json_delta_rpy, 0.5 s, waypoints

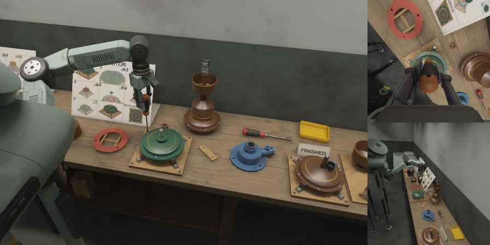R 664 -168 229, 0 0 -100, 87 -49 0, 30. Base. Camera -224 -529 934, 74 16 -65, 22 -98 1

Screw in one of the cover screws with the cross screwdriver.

{"arm": {"position": {"x": -2.0, "y": -0.4, "z": 0.0}, "rotation": {"roll": 0.1, "pitch": -0.5, "yaw": 69.9}, "grip": 0.18}, "base": {"forward": 0.1, "left": 0.2, "turn_left": 0.0}}
